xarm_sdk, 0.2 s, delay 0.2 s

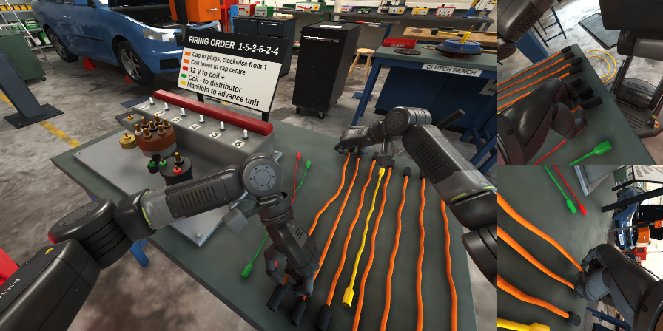R 733 -347 15, 35 -32 -88, 55 83 -9, 0, tips 18 42 106, 19 60 105, 7 43 68, -10 40 60, -21 40 54. L 328 -68 14, -22 18 -96, 55 83 3, 0, tips 18 -38 105, 19 -54 108, 7 -45 63, -10 -42 56, -22 -41 51. Base. Head 0 30. Camera 176 -3 443, 76 0 -65, 0 -100 0
right.set_servo_cartesian([732.7, -347.1, 14.6, -174.4, 27.8, 149.1])
right.set_gripper_position(0)
right.move_thumb(18.0, 42.2, 105.6)
right.move_index(18.5, 59.6, 105.5)
right.move_middle(6.5, 43.4, 67.6)
right.move_ring(-9.8, 40.4, 60.3)
right.move_little(-21.0, 40.4, 54.4)
left.set_servo_cartesian([328.3, -68.0, 14.2, 177.9, -16.5, 147.1])
left.set_gripper_position(0)
left.move_thumb(18.3, -37.7, 105.3)
left.move_index(19.2, -53.9, 107.5)
left.move_middle(6.6, -45.1, 62.6)
left.move_ring(-10.0, -42.2, 56.0)
left.move_little(-21.9, -41.3, 50.8)
base.move(0.0, 0.0, 0.0)
head.move(-0.1, 30.0)

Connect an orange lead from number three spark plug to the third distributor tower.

right.set_servo_cartesian([697.3, -320.3, 64.6, -179.8, 1.0, 144.6])
right.move_thumb(20.6, 58.9, 94.1)
right.move_index(21.3, 44.6, 98.0)
right.move_middle(6.5, 43.5, 62.7)
right.move_ring(-9.8, 41.3, 56.4)
right.move_little(-21.3, 41.4, 51.8)
left.set_servo_cartesian([333.9, -71.7, 71.4, 180.1, 12.9, 146.8])
left.set_gripper_position(1)
left.move_thumb(19.3, -49.6, 99.4)
left.move_index(21.2, -40.8, 100.5)
left.move_middle(6.6, -45.8, 62.1)
left.move_ring(-10.0, -43.6, 54.8)
left.move_little(-21.7, -42.0, 49.2)
head.move(-0.2, 30.1)
